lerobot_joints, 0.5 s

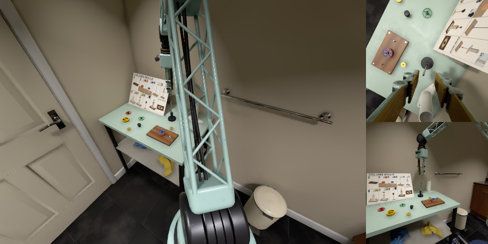R joints 47 36 86 0 58 -70, 599 -614 284, 0 0 -100, 39 -92 0, 42. Torso joints 160. Camera 25 138 740, 41 -66 -63, -85 -53 0
{"j1.pos": 47.3, "j2.pos": 35.5, "j3.pos": 86.2, "j4.pos": 0.2, "j5.pos": 58.4, "j6.pos": -70.4, "grip.pos": 24, "t1.pos": 159.8}

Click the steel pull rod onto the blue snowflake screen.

{"j1.pos": 47.3, "j2.pos": 39.1, "j3.pos": 90.0, "j4.pos": 0.3, "j5.pos": 51.0, "j6.pos": -70.4, "grip.pos": 24, "t1.pos": 159.7}
